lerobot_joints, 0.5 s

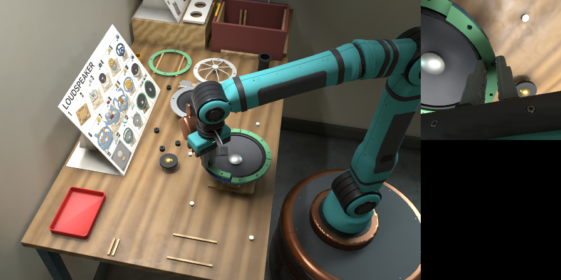R joints -24 -4 105 0 78 68, 569 224 948, 0 1 -100, 70 72 1, 15. Base. Camera 448 965 1848, 11 -67 -73, -98 -18 3
{"j1.pos": -23.7, "j2.pos": -3.8, "j3.pos": 105.1, "j4.pos": 0.2, "j5.pos": 78.4, "j6.pos": 68.0, "grip.pos": 14, "forward.pos": 0.0, "left.pos": 0.0, "turn_left.pos": 0.0}

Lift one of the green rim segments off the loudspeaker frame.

{"j1.pos": -27.1, "j2.pos": 4.9, "j3.pos": 100.4, "j4.pos": 0.1, "j5.pos": 74.3, "j6.pos": 60.7, "grip.pos": 0, "forward.pos": 0.0, "left.pos": 0.0, "turn_left.pos": 0.0}
